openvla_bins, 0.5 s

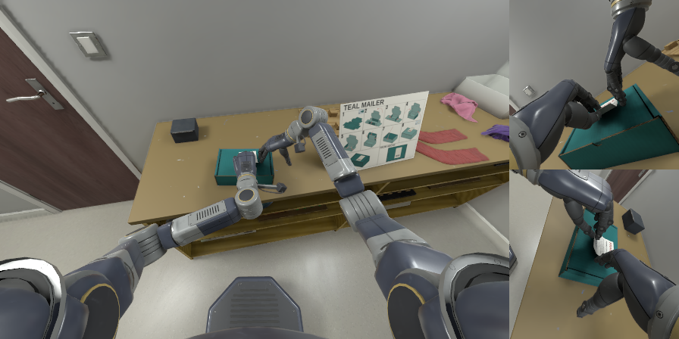R 85 -33 703, 8 64 77, -97 -14 22, 96, tips 15 -12 123, 21 105 125, 4 106 125, -13 106 121, -28 105 102. L -23 -27 672, -6 -3 100, 9 100 3, 0, tips 15 -40 124, 22 -51 126, 4 -52 125, -12 -48 121, -28 -49 109. Base. Head -1 51. Camera 1414, 0 -63 -78

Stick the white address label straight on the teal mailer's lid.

128 128 128 128 128 128 255 128 128 128 128 128 128 128 128 127 128 128 128 128 128 128 127 117 123 128 128 128 0 128 128 128 128 128 128 128 128 128 128 128 128 128 128 128 128 128 128 128 128
